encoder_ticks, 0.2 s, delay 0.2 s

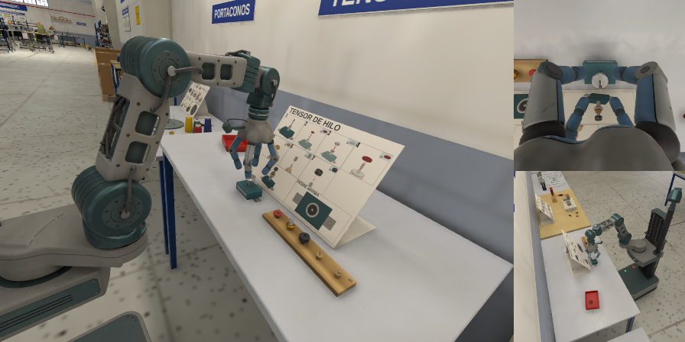R joints 36 -42 16 85 0 79 -31, 586 -54 95, 0 0 -100, 80 61 0, 65, tips 0 -42 157, 42 0 157, 0 42 157, -42 0 157. Torso joints 520. Base. Camera 141 -557 415, 61 66 -44, 77 -63 12
2458,1565,2226,3015,2049,2950,1696,65,0,-42,157,42,0,157,0,42,157,-42,0,157,520,0,0,2048

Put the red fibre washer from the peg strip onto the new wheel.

2465,1609,2212,2946,2047,3033,1647,69,0,-44,157,44,0,158,0,44,157,-44,0,157,520,0,0,2048
